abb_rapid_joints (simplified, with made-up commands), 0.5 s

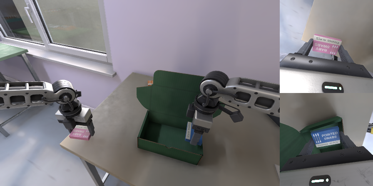R joints 83 29 -94 93 -96 84 -19, 456 -101 117, -1 -1 -100, -99 12 1, 81. L joints 82 71 -104 110 -101 71 -132, 381 336 66, 1 1 -100, 12 -99 -1, 81. Torso joints 422. Base. Camera 124 22 527, 76 20 -62, 25 -97 0
T_ROB_R: MoveAbsJ [83.1,29.2,-93.9,93.5,-96.3,83.6,-18.5], v10, fine, tool0;
T_ROB_R: g_MoveTo 81.1;
T_ROB_L: MoveAbsJ [81.6,71.2,-103.9,110.3,-101.3,70.5,-131.6], v10, fine, tool0;
T_ROB_L: g_MoveTo 81.0;
Set_torso [422.0];
Set_base [0.0,0.0,0.0];

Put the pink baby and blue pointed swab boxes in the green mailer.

T_ROB_R: MoveAbsJ [82.7,25.8,-93.8,88.6,-96.4,82.8,-23.8], v50, fine, tool0;
T_ROB_R: g_MoveTo 80.4;
T_ROB_L: g_MoveTo 80.2;
